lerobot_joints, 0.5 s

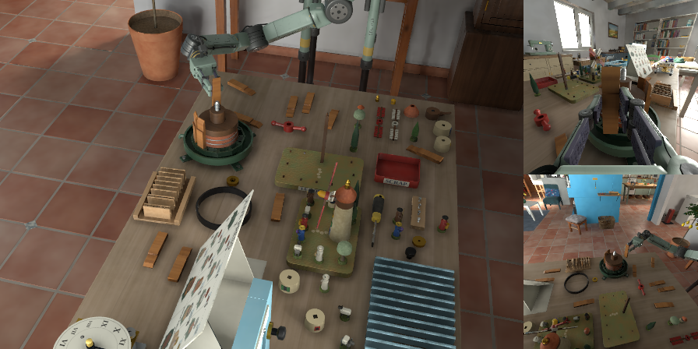R joints 80 63 -55 73 -57 64 -64, 813 -335 160, 80 59 -11, 59 -81 1, 27. Torso joints 612. Base. Camera 2412 197 1251, -73 -16 -66, -24 97 2
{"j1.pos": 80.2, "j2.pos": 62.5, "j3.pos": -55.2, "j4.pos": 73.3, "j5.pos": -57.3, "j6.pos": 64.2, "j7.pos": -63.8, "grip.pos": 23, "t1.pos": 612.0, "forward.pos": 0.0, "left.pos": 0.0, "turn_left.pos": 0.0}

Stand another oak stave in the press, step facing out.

{"j1.pos": 78.3, "j2.pos": 59.5, "j3.pos": -55.6, "j4.pos": 72.1, "j5.pos": -59.7, "j6.pos": 57.2, "j7.pos": -64.6, "grip.pos": 14, "t1.pos": 612.1, "forward.pos": 0.0, "left.pos": -0.1, "turn_left.pos": 0.0}
